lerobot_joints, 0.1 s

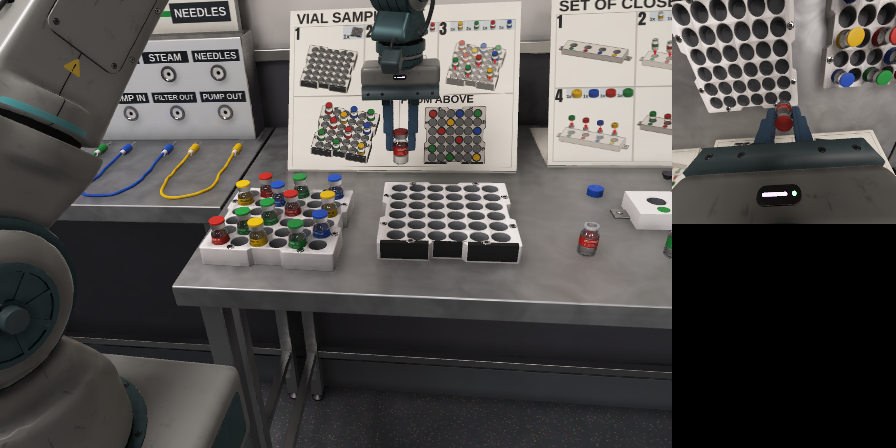R joints 18 43 -9 79 7 58 -30, 610 -244 111, 0 0 -100, -3 100 0, 22. Torso joints 551. Base. Camera -154 -304 426, 84 19 -51, 18 -98 -6
{"j1.pos": 18.4, "j2.pos": 42.7, "j3.pos": -8.8, "j4.pos": 79.4, "j5.pos": 6.7, "j6.pos": 58.4, "j7.pos": -30.3, "grip.pos": 20, "t1.pos": 551.2, "forward.pos": 0.0, "left.pos": 0.0, "turn_left.pos": 0.0}

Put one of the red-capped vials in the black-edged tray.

{"j1.pos": 18.4, "j2.pos": 44.4, "j3.pos": -8.5, "j4.pos": 80.0, "j5.pos": 6.9, "j6.pos": 56.4, "j7.pos": -30.5, "grip.pos": 0, "t1.pos": 551.2, "forward.pos": -0.1, "left.pos": 0.0, "turn_left.pos": 0.0}
